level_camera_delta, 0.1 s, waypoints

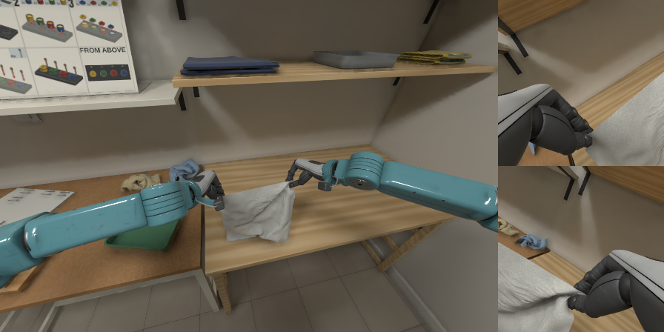R 137 388 399, -38 92 11, -32 -25 91, 0, tips 17 43 125, 22 51 126, 7 46 124. L -89 387 349, 30 92 26, 9 25 -96, 0, tips 12 -41 124, 21 -46 124, 4 -47 125. Base. Head -12 38. Camera 632, 0 62 79, 100 0 0

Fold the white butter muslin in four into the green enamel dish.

R500499499500500500501t501530484i496477489m498493495 L500499500t507470485i497517491m501510494 B537500500 E499500
